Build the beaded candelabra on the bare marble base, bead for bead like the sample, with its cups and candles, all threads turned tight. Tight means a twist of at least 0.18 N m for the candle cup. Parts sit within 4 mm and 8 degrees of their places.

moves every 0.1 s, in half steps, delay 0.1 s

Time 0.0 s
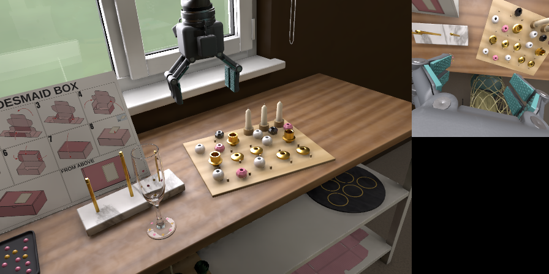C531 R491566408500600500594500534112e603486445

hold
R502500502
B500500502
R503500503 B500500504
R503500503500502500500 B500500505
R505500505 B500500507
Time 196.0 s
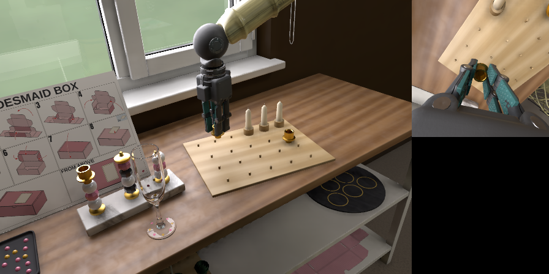C531 R494605443500600500575500434024e598498473

R455474461500464500500
R457474460500464500500
R457474460498464502500
R455474461498464502500
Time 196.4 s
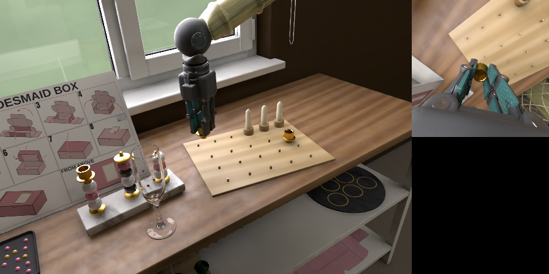C531 R485600436501600500589500454024e590497471

R455474463500464500500
R455474461500464500500
R457474460500464500500
R457474460500464500500
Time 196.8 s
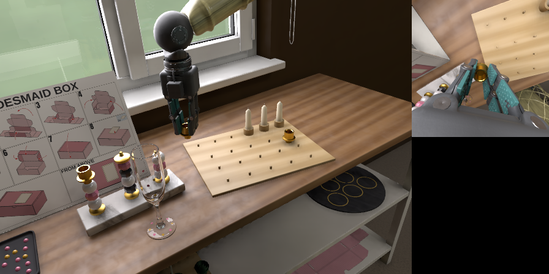C531 R475594428500600500598500480024e581496467

R455474461500464500500
R455476461500464502500
R455474461500464502500
R457474460500464500500
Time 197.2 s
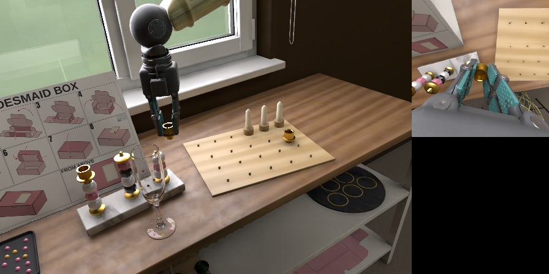C531 R464588418500600500599500512024e569495461

R457474462500466500500
R457474460500464500500
R457474460500464500500
R455474461500464502500
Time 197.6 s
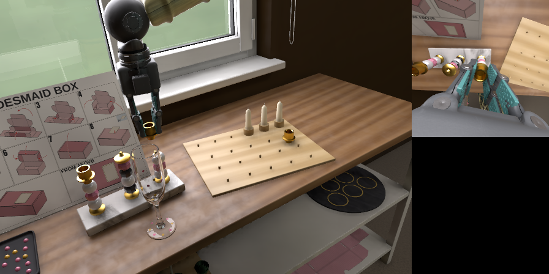C531 R456583411500600500594500535024e562495457

R455476461498466502500
R457486460500478500500
R459500464500492500500
R472516473
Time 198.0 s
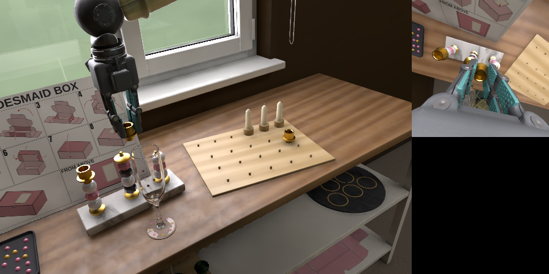C531 R446578402500600500583500556024e552495451

R485526487
R495518497
hold
hold
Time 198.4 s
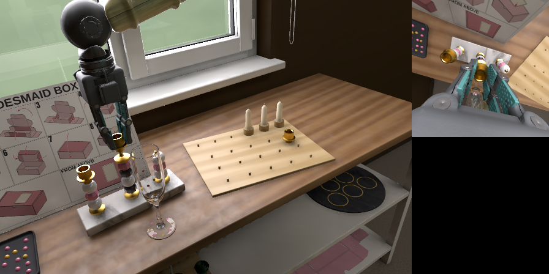C531 R442582399500600500583500556024e548498448

hold
R500500500500498500500
hold
hold
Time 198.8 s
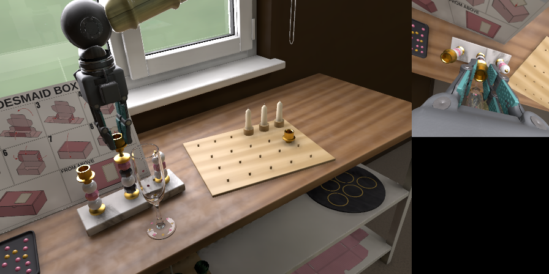C531 R442582399500600500582500557024e548498448

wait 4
R502502498
R502504498
R502508498
R502508498
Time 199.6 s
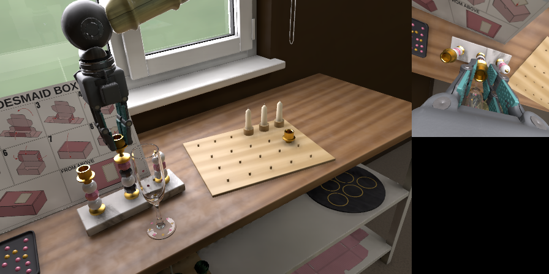C531 R442583398500600500582500557024e548498448

R500508500
R500506500
R500506500
R502506500
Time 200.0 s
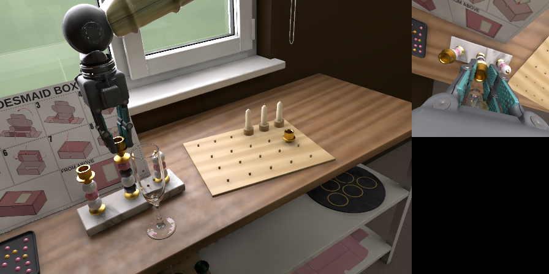C531 R442584398500600500582500557024e547499448

hold
hold
R500506500500544500500
R500504500500586500500
R500504500502602500500
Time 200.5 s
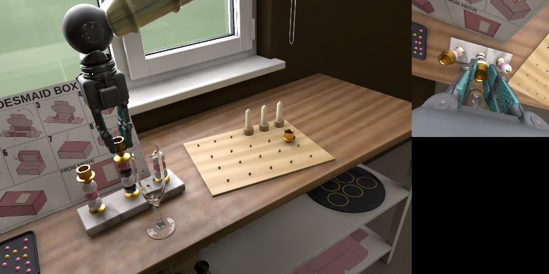C531 R442584398500600500589500546024e547498448

R500504500502602500500
R500502500500604500500
R500502500500606500500
R500502500500610500500
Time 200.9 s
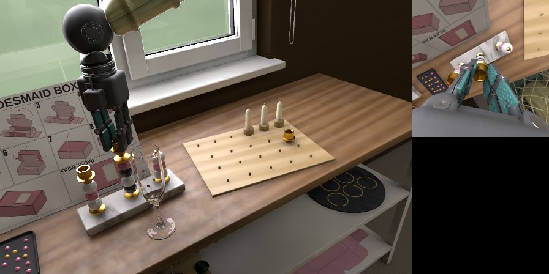C531 R442584398500600500596500472024e547493445

R500502500500608500500
R500502500500606500500
R500502500500606500500
R500502500500608500500
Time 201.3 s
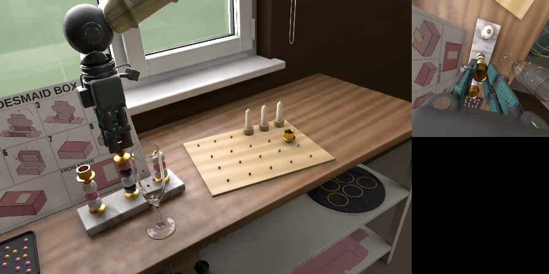C531 R442584398500600500535500406024e546484440

R500502500500606500500
R498502500500606500500e490460465
R498502502500606500500
R498502502500606500500
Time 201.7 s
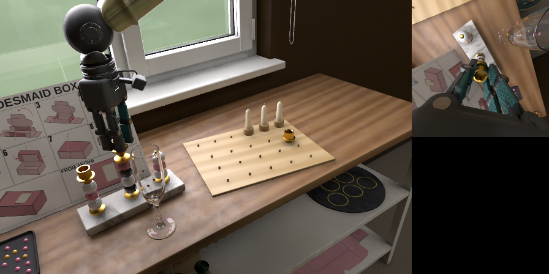C531 R442584398500600500457500410024e544476433

R498502502500606500500
R498502502500608500500
R498502502502606500500e487458450
R498500502502606500500
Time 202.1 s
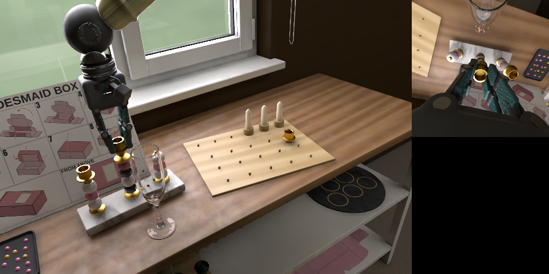C531 R442585398500600499405500469024e542467425

R498500502502606500500
R498500502502606500500e484460438
R498500502500604500500
R498500502502570500500
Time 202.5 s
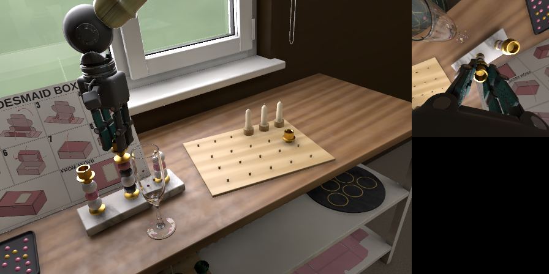C531 R442585398500600499412500548024e539459413

R498500502502526500500
hold
hold
R500500500500500500500
